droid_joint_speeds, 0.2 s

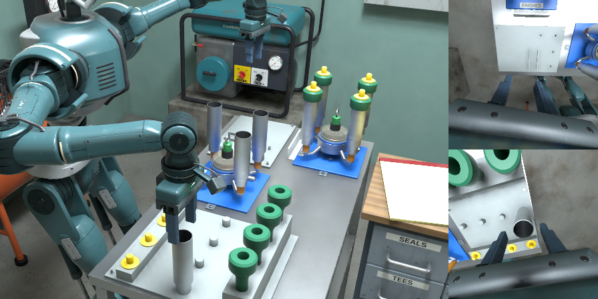R joints 97 76 -90 90 -88 96 -153, 440 -469 170, 0 0 -100, -22 -98 0, 62. L joints 112 50 -94 92 105 -101 19, 479 271 272, 1 -1 -100, -40 -92 0, 42. Torso joints 447. Base. Camera 650 -1209 783, -15 86 -49, 98 18 2

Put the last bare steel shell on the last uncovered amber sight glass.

[-0.10, 0.03, -0.16, 0.04, -0.03, -0.26, 0.01, 0.44, 0.00, 0.00, 0.00, 0.00, 0.00, 0.00, 0.00, 0.61, 0.001, 0.000, 0.000, 0.00]
